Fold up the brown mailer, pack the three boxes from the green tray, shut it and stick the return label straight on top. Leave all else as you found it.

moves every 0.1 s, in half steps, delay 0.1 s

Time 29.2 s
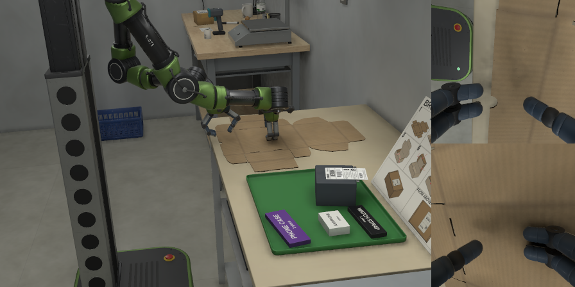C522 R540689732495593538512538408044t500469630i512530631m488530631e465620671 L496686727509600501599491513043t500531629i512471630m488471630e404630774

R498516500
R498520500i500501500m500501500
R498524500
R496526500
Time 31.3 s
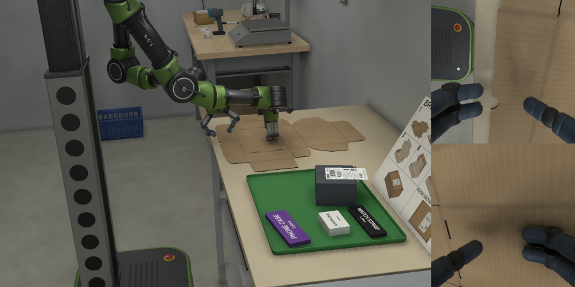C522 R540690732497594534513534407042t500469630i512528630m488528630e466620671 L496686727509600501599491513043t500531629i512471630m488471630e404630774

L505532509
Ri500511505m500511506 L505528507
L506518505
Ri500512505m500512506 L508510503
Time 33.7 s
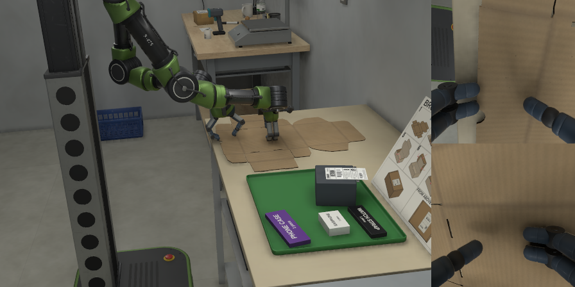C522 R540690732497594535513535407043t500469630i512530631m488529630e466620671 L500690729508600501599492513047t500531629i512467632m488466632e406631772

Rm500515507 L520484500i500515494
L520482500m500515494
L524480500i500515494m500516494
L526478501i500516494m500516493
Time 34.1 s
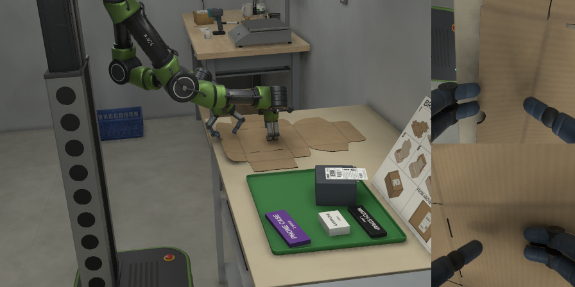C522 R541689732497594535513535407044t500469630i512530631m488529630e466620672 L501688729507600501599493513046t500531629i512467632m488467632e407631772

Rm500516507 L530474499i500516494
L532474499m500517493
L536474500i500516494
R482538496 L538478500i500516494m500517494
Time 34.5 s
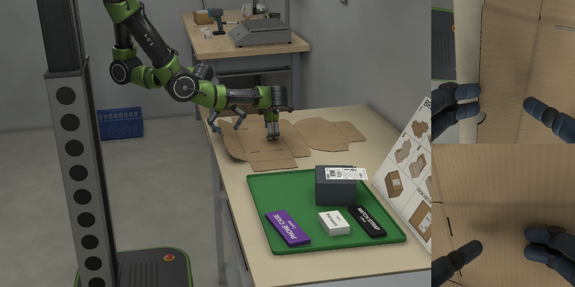C522 R541689732497594535514535408044t500469630i512531631m488530631e467620672 L502684730507600501599493512045t500531629i512468630m488468630e408631771

Ri500512504 L536486500i500516495
Rm500515506 L530496499
Ri500511504 L522506498i500512499m500513498
Li500508501m500509501
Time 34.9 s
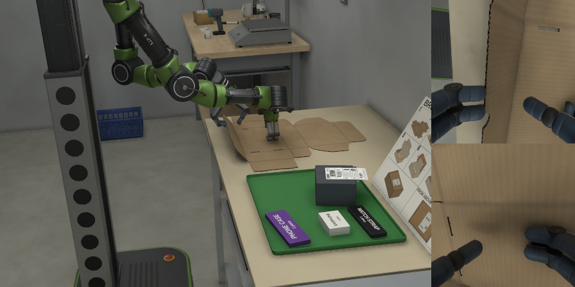C522 R541689732497594535514535408045t500469630i512531631m488530631e467619672 L506679730507600500599493512037t500531629i512476625m488476625e410631770

Li500503504m500505502
Li500500506m500502504
Ri500510504 Li500497507m500499505
L502516498500500496500t500495500i500500507m500500507
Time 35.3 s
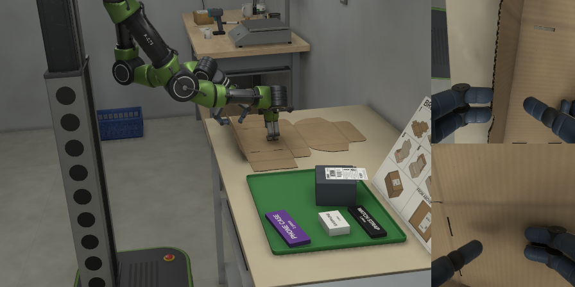C522 R541689732497594535514535407044t500469630i512531631m488530631e467620672 L507678730508600500599492513032t500531629i512481623m488481623e410631769

L486514499501500492500i500499506m500499506
L464516500504500484500t500495500i500499505m500499505
Ri500509505 L445522505505498474500t500495500
L439532512505498466500t500497498i500501500m500501500
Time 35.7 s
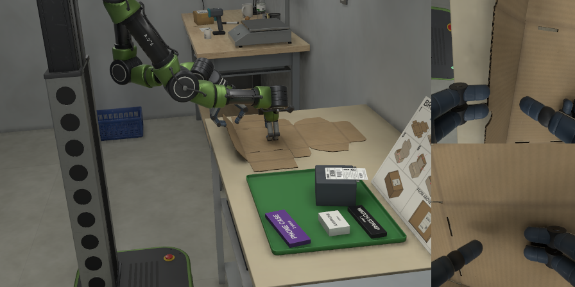C522 R541689732497594535514535407044t500469630i512530630m488529630e467620672 L504679730512599501598488512031t500526629i512478630m488477630e406631772

L446546517504500464500t500496498i500503499m500503499
R482534496m500517506 L478548518503502468500t500500501i500500501m500500501
L521532514502502478500t500496499i500503499m500503499
Rm500518506 L547498511501500488500t500492497i500505498m500506498
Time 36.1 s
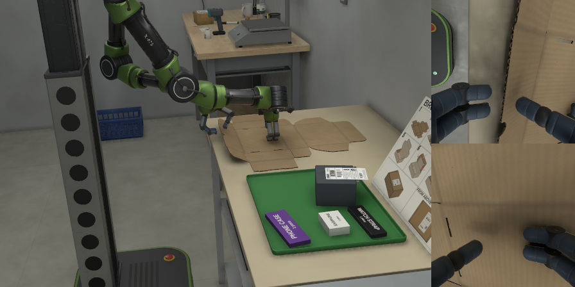C522 R541690732497594535513535407043t500469630i512530630m488529630e466620671 L495686733532595504594467512025t500522628i512480630m488479630e395628783

L556464508501500494500t500500501i500499501m500500501
L556448506501500494500
L562446506501500490500m500496502
L571462509502500484500i500499500m500499500
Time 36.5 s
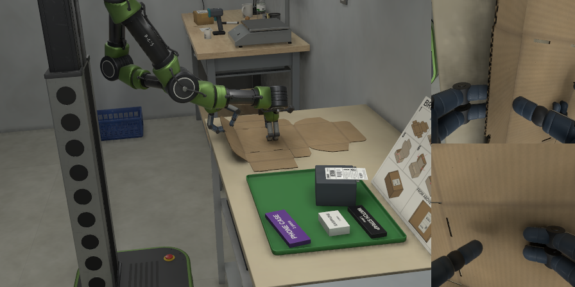C522 R541690732497594535513535407043t500469630i512530631m488529631e466620671 L504682734538592504592462512024t500520629i512479631m488479631e397629779

Rm500519506 L581480510502500480500t500501500
L581506510504500480500m500502499
L577530510504500482500m500503499
L563544508501500488500i500502500m500503499
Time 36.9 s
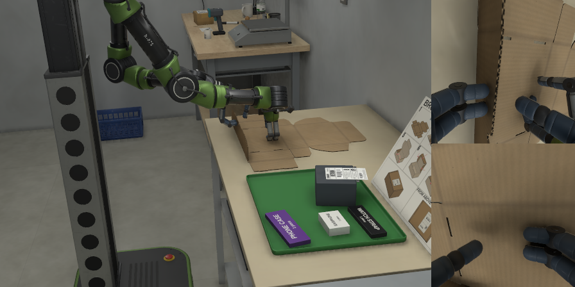C522 R541689732497594535513535407043t500469630i512530631m488529631e466620671 L517677736547588505587452511028t500522630i512477631m488476631e401630775

L548544505501500492500i500502500
Rm500520506 L530534503
hold
L516518504i500501503m500501503
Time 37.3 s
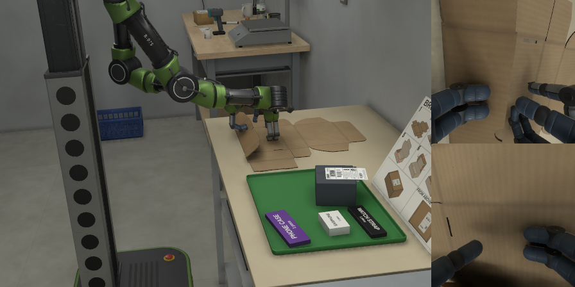C522 R541689732497593535514535407044t500469630i512530631m488529631e466620671 L525683737552585506584448511026t500522629i512479628m488479628e406631772

Li500501504m500501504
R484538496 Li500500505m500501505
R484540496i500509504 Li500500506m500500506
Rm500519505 Lm500500506
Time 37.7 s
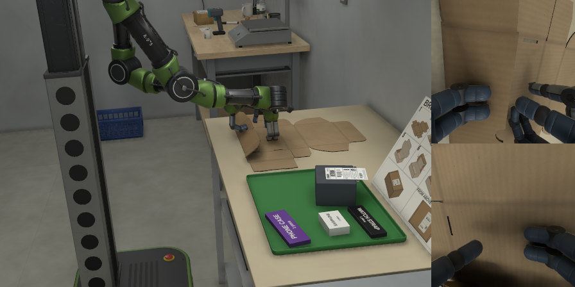C522 R540689732497593536514536408044t500469630i512530631m488530631e466620671 L525683737552585506584447511026t500522629i512479627m488479627e406631771

Li500499506m500500506
L516518502i500499506m500499506
L512522501i500499506m500499506
L510524501i500498506
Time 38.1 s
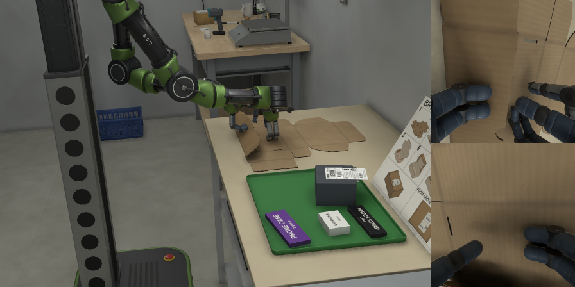C522 R540689732497593535514535408044t500469630i512530631m488530631e467620672 L524683737552585506584447511025t500522629i512480629m488480629e406631771

L506526501i500497506m500498506
Ri500509503 L506524503m500496506
Li500494506m500494506
Li500492507m500492507
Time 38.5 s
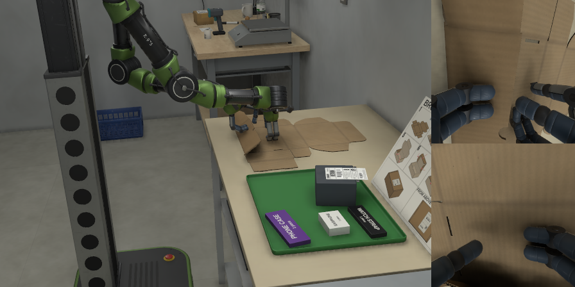C522 R540689732497594535513535407044t500469630i512530631m488530631e466620671 L524684737553585506584447510021t500522629i512483629m488483629e406631772

Li500491507m500491507
Ri500508504 Li500489507m500490507
Li500489507m500489507
Li500488507m500488507
Li500487507m500487507
Li500486507m500487507
Lm500486507
Li500486507
Rm500520506 Li500486507m500486507
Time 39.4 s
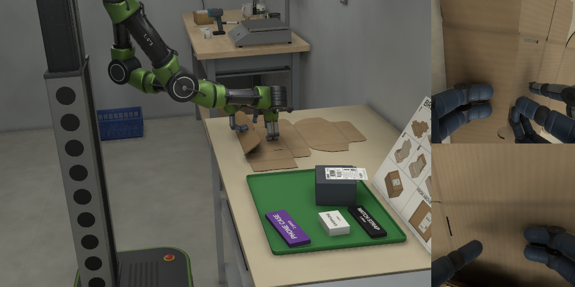C522 R540690732497594535513535407044t500469630i512530630m488530630e466620672 L524683737553585506584447510024t500522629i512481630m488481630e406631772

Li500485507m500486507
Lm500485507
L504526502i500485507
Li500484507m500485507
Lm500484507
Ri500507505 Li500484507
Li500484507
Li500484507m500484507
Rm500520507 Li500484507
hold
Li500484507
hold
hold
Rm500521507
hold
hold
hold
hold
hold
hold
hold
Rm500522506
hold
hold
Ri500507504 Lm500485508
Li500485508
hold
hold
L504528502
hold
hold
hold
hold
hold
hold
hold
Li500486507
hold
hold
hold
Rm500523506
hold
hold
hold
hold
hold
hold
hold
Lm500486507
Li500487507
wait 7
Ri500507503
hold
hold
Ri500506503
hold
hold
L502502502499500510500t500509500i500477506m500476506
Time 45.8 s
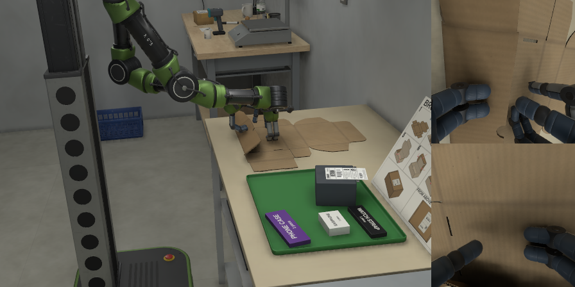C522 R540689732497594535513535407044t500469630i512530631m488530630e466620672 L524683737553585506584447510026t500522629i512478631m488478631e406631772

L496474502498500520500i500475505m500474505
L470442499497500530500i500477503m500476503
Ri500506504 L440424498492496535500m500489499
L427434509479470530500i500503498m500508497
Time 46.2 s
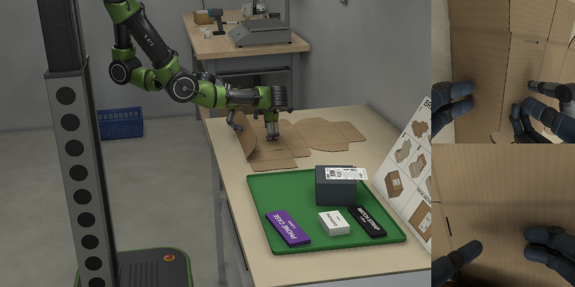C522 R541690732496594535513535407044t500469630i512530630m488529630e466620671 L523679737544590505589456511057t500530630i512457636m488456636e406631771

R484534496 L435458524468438521500i500513496m500515496
L454482538461412512500i500515496m500515496
L464498543459402506500i500511497
L467506545459400504500
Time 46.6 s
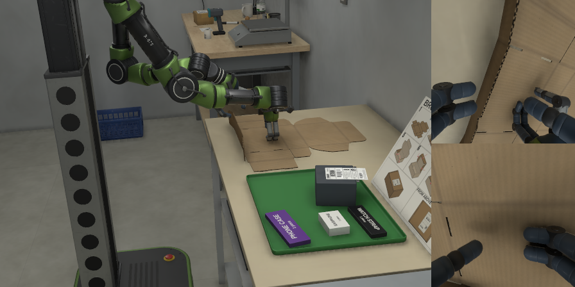C522 R541690732497594535513535407044t500469630i512530630m488529630e466620671 L511669740530595499586473544048t500531630i512465632m488466632e404630773

L467508545460400502500m500502500
L469508547458400502500
L469512545459402504500
L470534541463410504500
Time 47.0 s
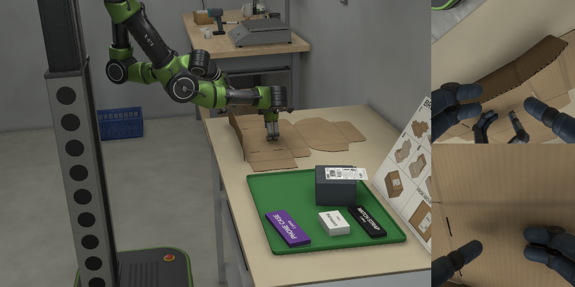C522 R541690732497594535513535407044t500469630i512530630m488529630e466620671 L505670748532594492543493590044t500531630i512470631m488470631e403630773

L475558532470422503500
L482572520480450502500
L493568509492478503500
Ri500506505 L510548505504504504500
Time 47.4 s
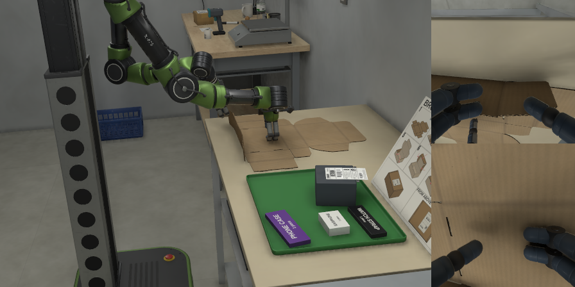C522 R541690732497594535513535407044t500469630i512530630m488529630e466620671 L500678754535593490496513599044t500531630i512470631m488470631e401630772

L521530508511522507500
L527514513519536510500
L527510515523544512500
L527504513523548510500
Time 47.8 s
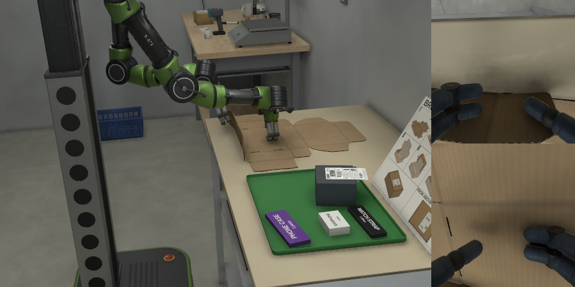C522 R541690732497594535513535407044t500469630i512530630m488530630e466620671 L502685756531595491505508600044t500531630i512470631m488470631e403630771

L527500511523550510500
L525498509523552510500
L526496505523552510500
L524494500519554508500
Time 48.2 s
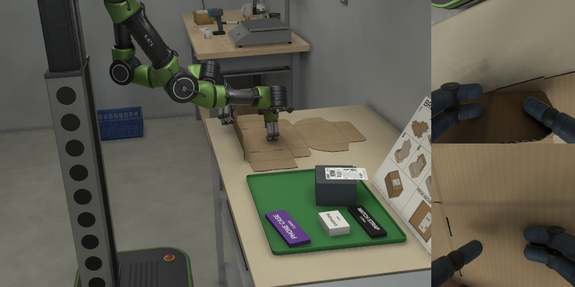C522 R541690732497594535513535407044t500469630i512530630m488530630e466620671 L507685758522598497535495594044t500531630i512470631m488470631e407631770

L523494494517556508500
L521492490514564505500
L520490486514574505500
Rm500522507 L518490478512580503500
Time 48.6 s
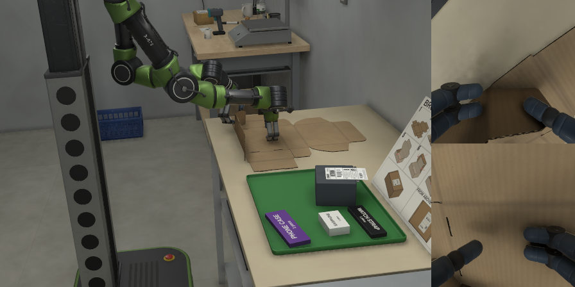C522 R541690732497594535513535407044t500469630i512530630m488530630e466620671 L511684758516599501565488575044t500531630i512470631m488470631e408631770

L517490468512576501500
L513494453508544499500
Rm500522506 L508496440502508498500
L503500434494466499500t500499500
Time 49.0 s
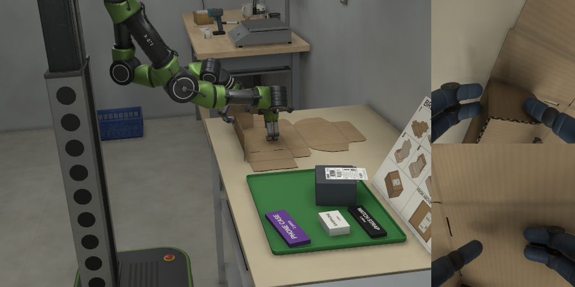C522 R541689732497594535513535407044t500469630i512530631m488530630e466620671 L513682753515599502591486539044t500531630i512470631m488470631e407631770

L496500435490440499500
L492498441488424499500
L489498451488422499500
L491498467492444499500
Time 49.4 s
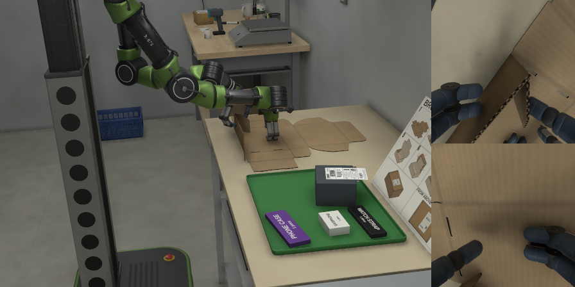C522 R541689732497594535513535407044t500469630i512530631m488530630e466620671 L513682741516599501576487564044t500531630i512470631m488470631e414631767

hold
L500502496498492502500
hold
hold
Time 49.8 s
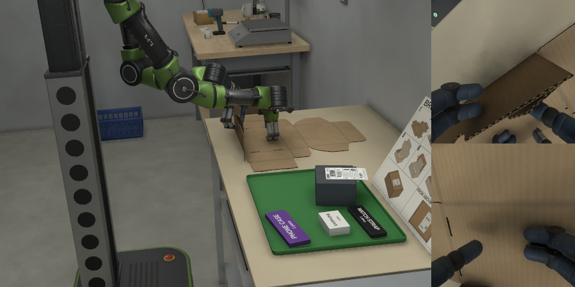C522 R541689732497594535513535407044t500469630i512530631m488530630e466620671 L512682737516599502558489581044t500531630i512470631m488470631e418631765

hold
Lm500501499
hold
Lm500502499
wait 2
Ri500506504 Lt500500499m500502500
hold
L504502500
L504504500
hold
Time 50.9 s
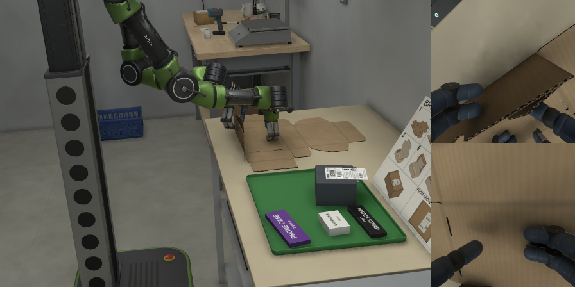C522 R541689732497594535513535407044t500469630i512530631m488530630e466620671 L512682737515599501558490581044t500531629i512470631m488470630e418631765

Lt500499500
Lm500502500
Lm500503500
L502498502t500499501
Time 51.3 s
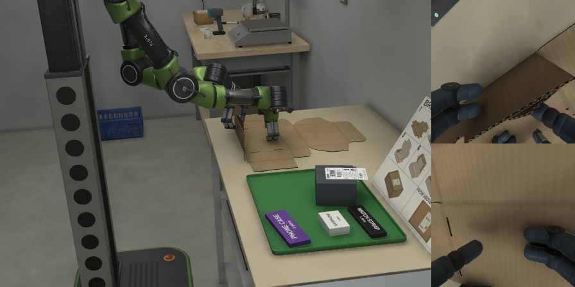C522 R541689732497594535513535407044t500469630i512530631m488530630e466620671 L512682737515599501558490581044t500531629i512470631m488470630e418631765

L505476513502506500500
L512450525502512500500
L530434543498516504500
L551438557489510509500
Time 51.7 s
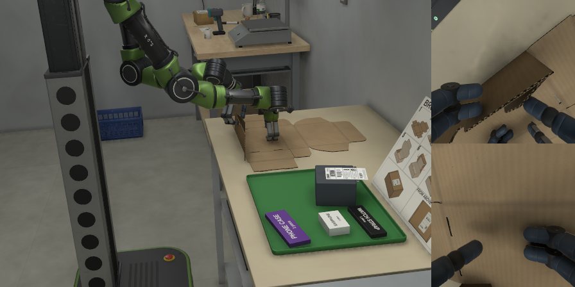C522 R541689732497594535513535407044t500469630i512530631m488530630e466620671 L513677740515599501562490578043t500530630i512470631m488470631e418631765

L581460572476484518500t500501500
L608482581464454522500
L620504586457434528500m500501499
L622512589455426528500m500499500
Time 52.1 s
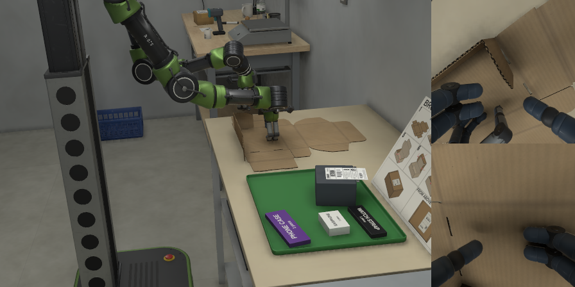C522 R541689732497594535513535407044t500469630i512530631m488529630e466620671 L527671752505599486551510585043t500531630i512470631m488472631e429629764

L620518588455424526500
L612524584457426524500m500499500
R484534496 L592544565466438519500
L568564545477456512500
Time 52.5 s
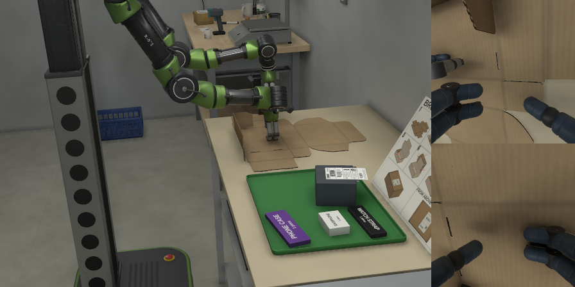C522 R541690732497594535513535407044t500469630i512530631m488530630e466620671 L548674767502592460505540592043t500531630i512470631m488471631e457620769

L538576522487476505500
L517572508496490502500
L504550498
hold
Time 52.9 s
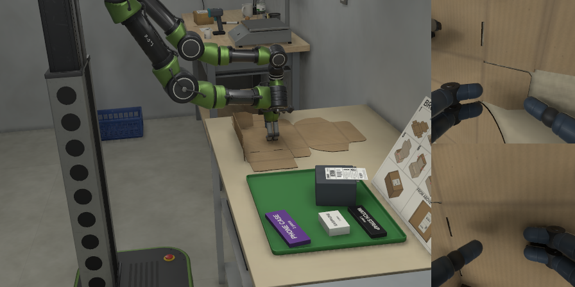C522 R541690732497594535513535407044t500469630i512530631m488530630e465620671 L555687771505588453490548587044t500531630i512470631m488471631e470611774

hold
hold
hold
L500502498
L502504496
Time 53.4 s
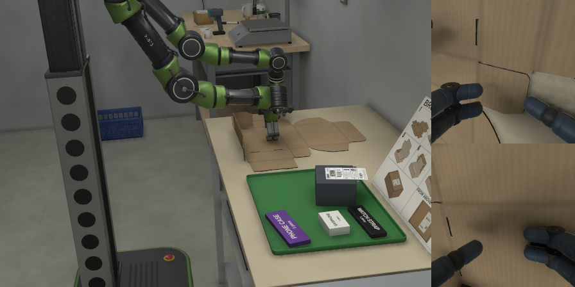C522 R541689732497594535513535407044t500469630i512530631m488530630e465620671 L555688771505588453490547588044t500531630i512470631m488471631e471611774

L503506494
L503506492500502500500
L501506490
L501504486
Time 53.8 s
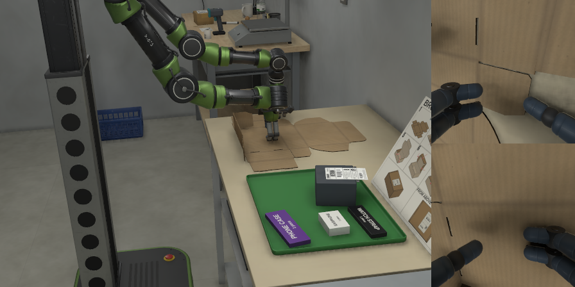C522 R541689732497594535513535407044t500469630i512530631m488530630e465620671 L555689770505588453490547588043t500531630i512470631m488471631e471610773

L502504482
L502504480
Rm500522506
Lt500497500
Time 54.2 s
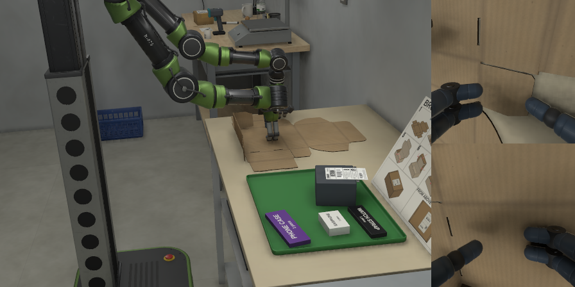C522 R540689732497594535513535407044t500469630i512531631m488530630e466620671 L556689770505589454490546588046t500533629i512470631m488471631e471610773

R484534496i500505504 L501502488498500500500t500496500
L499498490t500495500
L499492490t500494500
Ri500504504m500521506 L499488490
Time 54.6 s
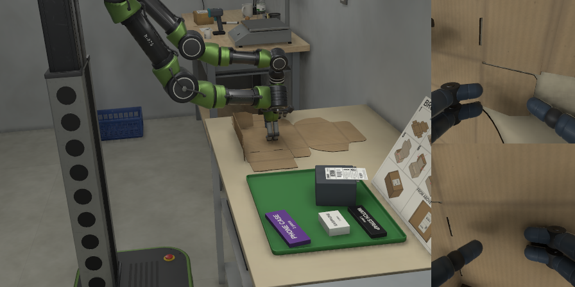C522 R541689732497594535513535407044t500469630i512531631m488530630e466620671 L556688769505589454490546588047t500535630i512470631m488471631e471610773

L501484490t500492499
L501482488t500491498
L501482486t500490498
L502480482t500489498
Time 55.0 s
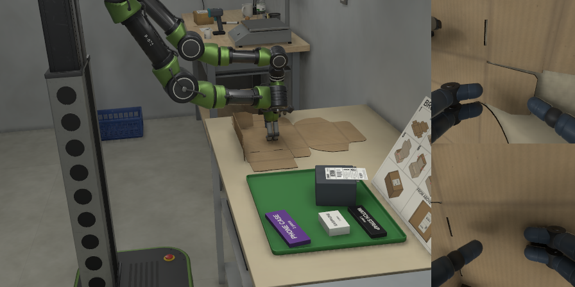C522 R541689732497594535513535407044t500469630i512530631m488530630e465620671 L556686769505589454490546588048t500535631i512470631m488471631e470611772

L502480480t500489498
L500480476t500488497
L501480474t500488497
L501480470t500488497
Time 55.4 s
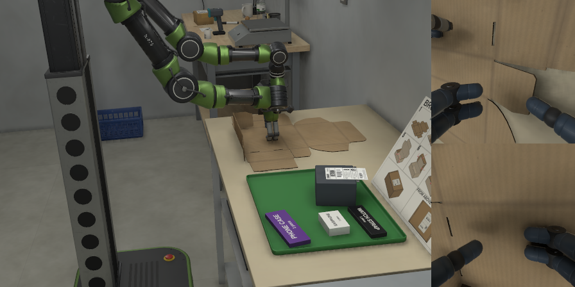C522 R540689732497594535513535407044t500469630i512531631m488530630e465620671 L556681768505589455490546588046t500534630i512470631m488471631e470612772

Ri500503504m500520507 L501482468t500489498
L501488466
L501496472
Lt500498502
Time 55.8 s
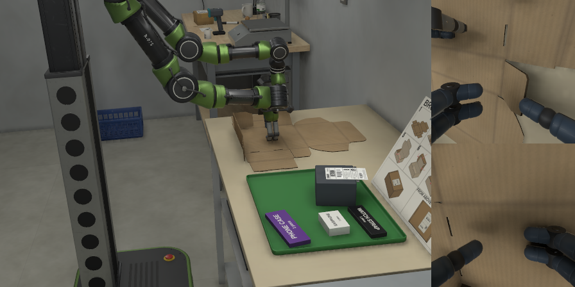C522 R540689732497594535513535407044t500469630i512530631m488530630e466620671 L556677765505589455490545589037t500524626i512470631m488471631e469612771

L499510486t500503504
Lt500506505
Lt500509506
Lt500511507
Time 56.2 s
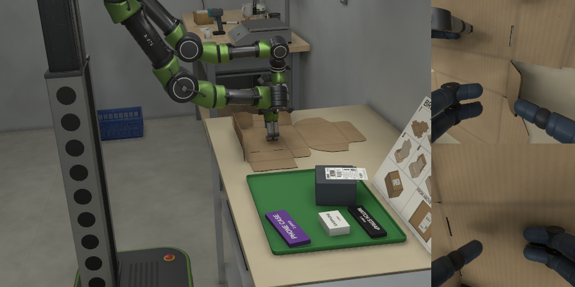C522 R541689732497594535513535407044t500469630i512530631m488529631e466620671 L556675764505589455491546588033t500520625i512470631m488471631e469612770

Lt500511507
Lt500510506
Rm500521506 Lt500507504
L499512490
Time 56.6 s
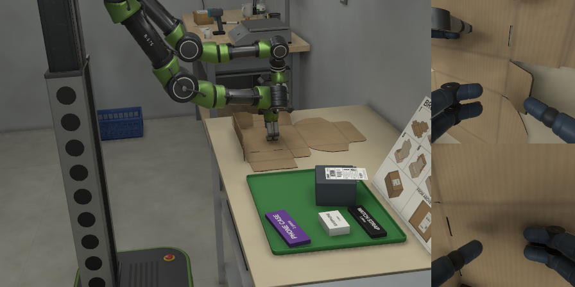C522 R540689732497594535513535407044t500469630i512530631m488530631e466620671 L556675764505589455490545589046t500533630i512470631m488471631e469612770

L498504502t500497501
L497506514498500500500t500493500
L496520522502500500500t500492499
Rm500522506 L497538530508500501500t500493499
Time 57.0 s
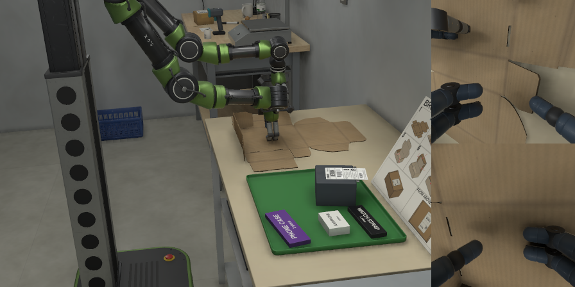C522 R541689732497594535512535407043t500469630i512529631m488529631e465620671 L556676765505589455491546588049t500537632i512470631m488471631e469612771

L496552536512500501500t500495498
Ri500505503 L497554532514500501500
L498552518516500502500t500500498
L502542498514500501500
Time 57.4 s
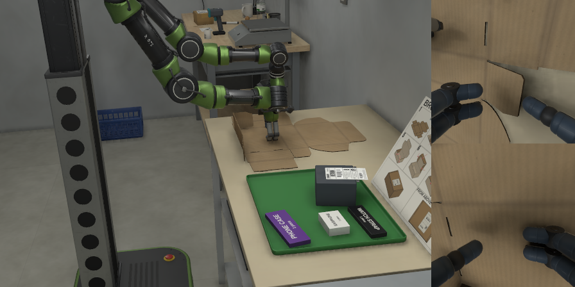C522 R541689732497594535512535407043t500469630i512529631m488529631e465620671 L555684771504592460490540591042t500530631i512470631m488471631e470611772

Rm500523506 L505530474510500501500
L504506458502500500500
L505472450494500497500
L505450446488500497500
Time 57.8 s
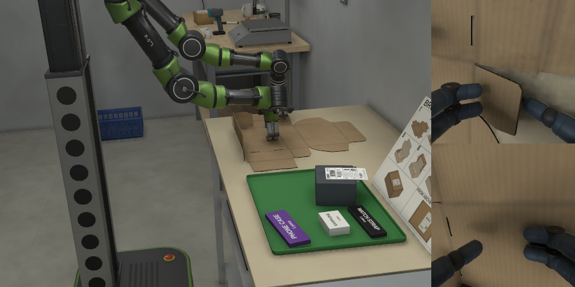C522 R541689732496594535513535407043t500469630i512530631m488529631e465620671 L556690768503594466490535593043t500530629i512470631m488471631e472610769

L506442438484500498500
L505452430482500500500
L508468420484500500500
L509490414488500499500
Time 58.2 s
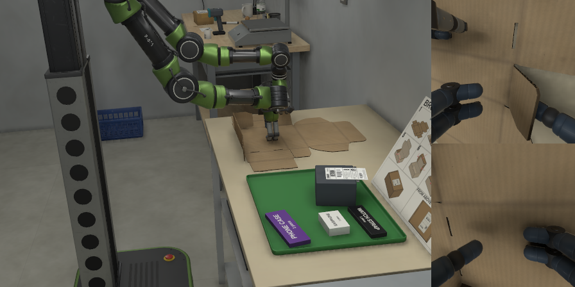C522 R541689732496594535513535407044t500469630i512530631m488530631e466620671 L557681758505591458490542590044t500531629i512470631m488471631e470611767

L509516414
L507532426
L505536446
Rm500523506 L505530468500500500500
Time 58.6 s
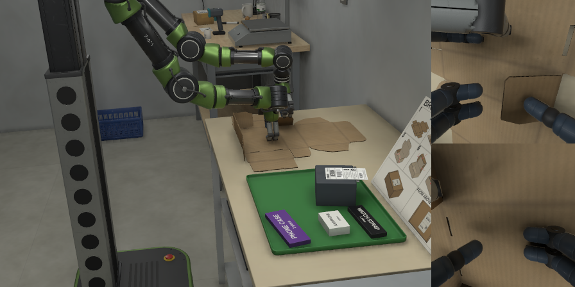C522 R541689732496594535513535407044t500469630i512530631m488530631e466620671 L558681743505588454491547588044t500531629i512470631m488471631e472609762

L502518484
hold
L500502500t500500501
hold
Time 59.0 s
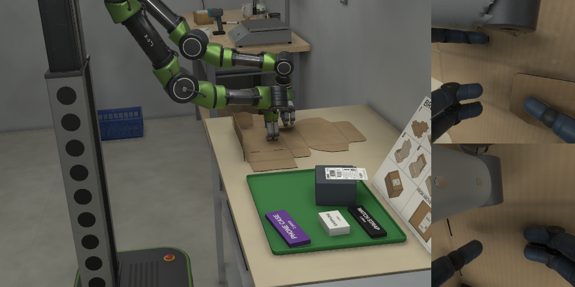C522 R541689732496594535513535407044t500469630i512530631m488530631e466620671 L559685739505588454491547588043t500531629i512470631m488471631e474607760

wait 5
Rm500524506 Lt500501500
hold
hold
R484508494 L499482506
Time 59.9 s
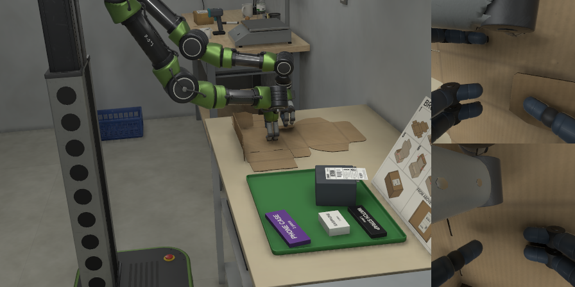C522 R541689732496594535513535407044t500469630i512530631m488530631e466620671 L559685739505588454491547588043t500531630i512470631m488471631e474607760

R487484489 L498462516
R499460466500500502500m500523505 L497438532502500500500t500501499
R520446438494502499500i500499499m500518503 L490424541504500500500
R539454411488502499500i500497498m500503500 L475422532504500498500
